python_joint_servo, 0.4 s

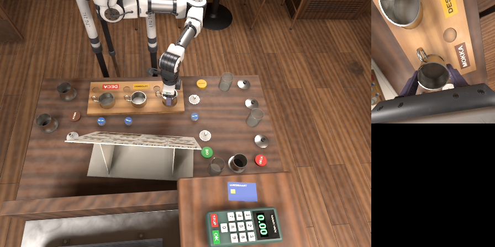R joints -98 86 86 125 -89 -96 -106, 560 234 61, 0 1 -100, -98 17 0, 66. Torso joints 638. Base. Camera 1150 193 973, -44 10 -89, 8 99 7
arm.servo_j([-1.711, 1.509, 1.494, 2.177, -1.557, -1.674, -1.858])
arm.gripper.move(0.066)
torso.move(0.638)
base.move(0.000, 0.000, 0.000)

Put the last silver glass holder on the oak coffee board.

arm.servo_j([-1.713, 1.498, 1.509, 2.179, -1.538, -1.666, -1.868])
arm.gripper.move(0.061)
